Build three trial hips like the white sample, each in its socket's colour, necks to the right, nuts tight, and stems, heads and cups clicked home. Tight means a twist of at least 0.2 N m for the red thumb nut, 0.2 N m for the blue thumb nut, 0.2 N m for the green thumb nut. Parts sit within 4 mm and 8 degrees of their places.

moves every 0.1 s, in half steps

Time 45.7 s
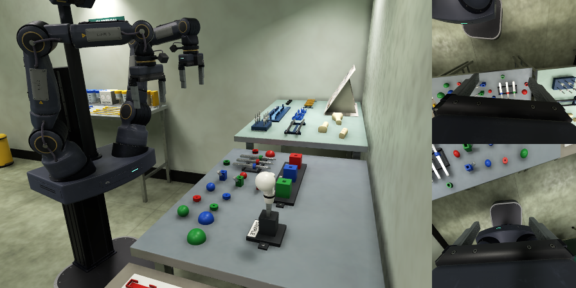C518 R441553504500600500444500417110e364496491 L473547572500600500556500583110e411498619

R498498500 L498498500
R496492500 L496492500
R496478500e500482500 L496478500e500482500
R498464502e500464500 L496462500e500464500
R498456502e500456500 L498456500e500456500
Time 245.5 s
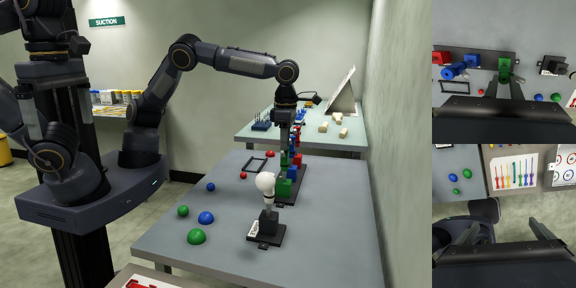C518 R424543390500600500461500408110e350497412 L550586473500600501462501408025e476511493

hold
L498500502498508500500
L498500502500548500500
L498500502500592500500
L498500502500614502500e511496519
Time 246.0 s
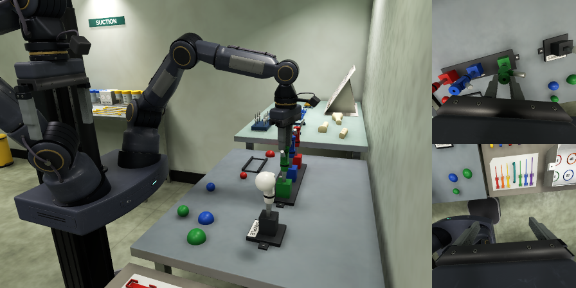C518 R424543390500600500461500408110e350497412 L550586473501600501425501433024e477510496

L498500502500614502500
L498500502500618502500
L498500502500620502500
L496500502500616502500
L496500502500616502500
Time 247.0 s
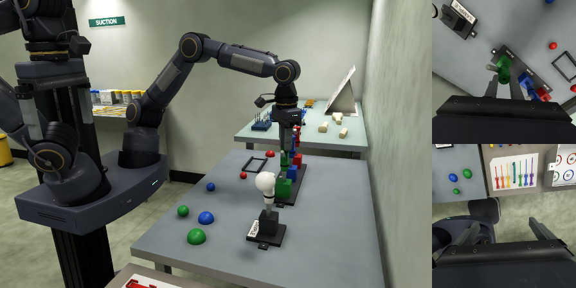C518 R424543390500600500461500408110e350497412 L550586473501600500487500599024e482508509

L494498502502616502500
L494498504502616502500
L494498504504618502500
L494498504504618502500
L496498504502618502500
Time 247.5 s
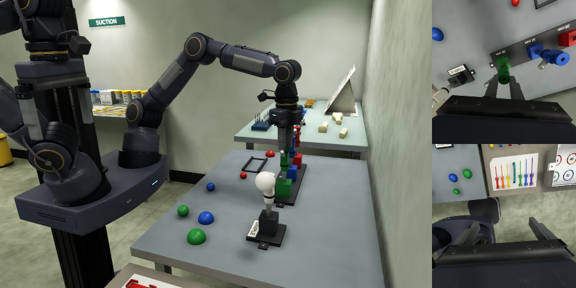C518 R424543390500600500461500408110e350497412 L550586473501600500582499558024e486509515

L496498504502616502500
L496498504502614500500
L496498504502616502500
L496498504502616502500
L496498504500618502500
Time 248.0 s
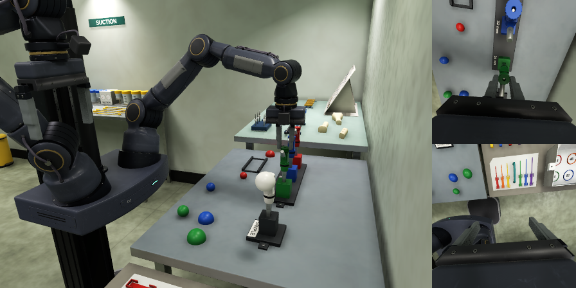C518 R424543390500600500461500408110e350497412 L550586473501600501589499455024e489511520

L498498504500614502500
L498498504502614502500
L498498504502610502500
L498498504502594500500
L498498504502570500500
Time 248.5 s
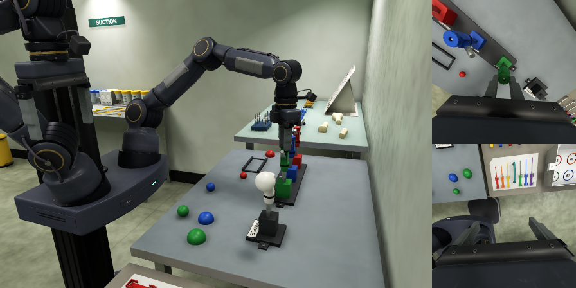C518 R424543390500600500461500408110e350497412 L550586473500600500516500401024e492513524

L498498504502558500500
L498498504502552500500
L498498502502532500500
L498498502502514500500
L498498502500498500500
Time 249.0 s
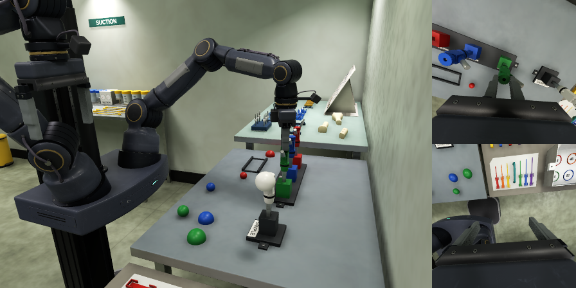C518 R424543390500600500461500408110e350497412 L550586473500600500488501401024e493514525

hold
hold
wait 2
L498498502500506500500
L498498502500512500500
L498498502500512500500
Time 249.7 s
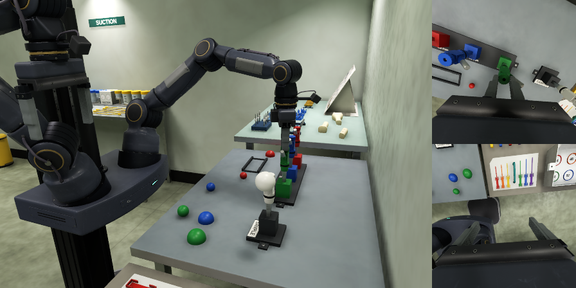C518 R424543390500600500461500408110e350497412 L550586473500600500487500401024e493514525

hold
hold
L498498502500504500516
L498496502
hold
hold
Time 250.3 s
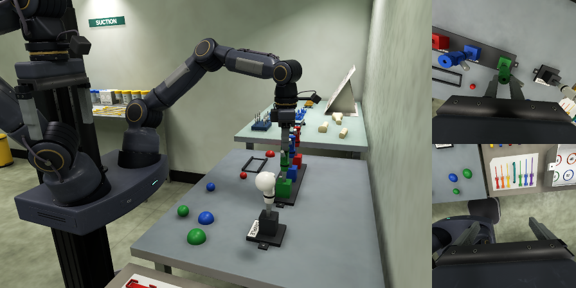C518 R424543390500600500461500408110e350497412 L550586473500600500484500401030e493514526

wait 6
L500500502
hold
L500500502
hold
hold
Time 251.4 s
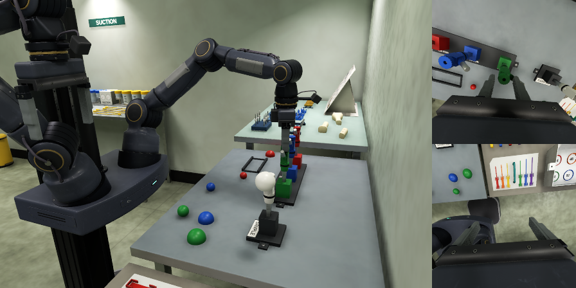C518 R424543390500600500461500408110e350497412 L550586473500600500483500401040e493515525

L492490503
L481480507500498500500
L468482520500486500500
L459492535500472500500
L453514554500452500500
